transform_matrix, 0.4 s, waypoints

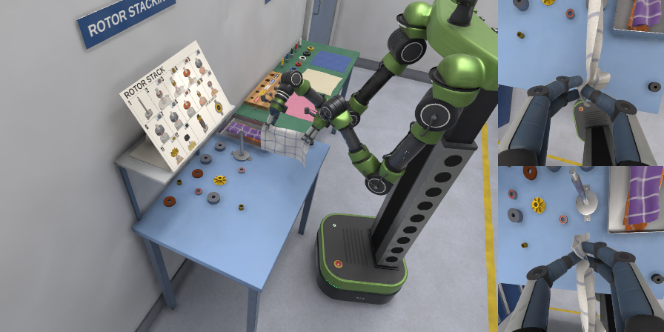R 613 -78 226, 28 8 -96, -30 -94 -17, 0, tips 0 -5 142, 12 7 144, -12 6 144. L 441 -16 226, 43 3 -90, -27 -95 -16, 0, tips 0 6 141, 12 -6 144, -12 -7 144. Base. Camera 597 1133 1153, 6 -71 -70, -99 -10 2
right matrix: 0.912 -0.297 0.282 0.613 -0.332 -0.940 0.085 -0.078 0.240 -0.171 -0.956 0.226; gripper: 0.000; thumb: 0.000 -0.005 0.142; index: 0.012 0.007 0.144; middle: -0.012 0.006 0.144
left matrix: 0.862 -0.270 0.429 0.441 -0.312 -0.950 0.029 -0.016 0.399 -0.158 -0.903 0.226; gripper: 0.000; thumb: 0.000 0.006 0.141; index: 0.012 -0.006 0.144; middle: -0.012 -0.007 0.144
base: 0.000 0.000 0.000

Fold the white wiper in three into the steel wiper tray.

right matrix: 0.912 -0.297 0.282 0.613 -0.331 -0.940 0.082 -0.077 0.241 -0.168 -0.956 0.226; thumb: 0.000 0.011 0.132; index: 0.012 -0.007 0.138; middle: -0.012 -0.007 0.138
left matrix: 0.862 -0.271 0.429 0.441 -0.311 -0.950 0.025 -0.014 0.400 -0.155 -0.903 0.226; thumb: 0.000 -0.010 0.132; index: 0.012 0.007 0.137; middle: -0.012 0.006 0.138
base: -0.019 -0.056 0.000
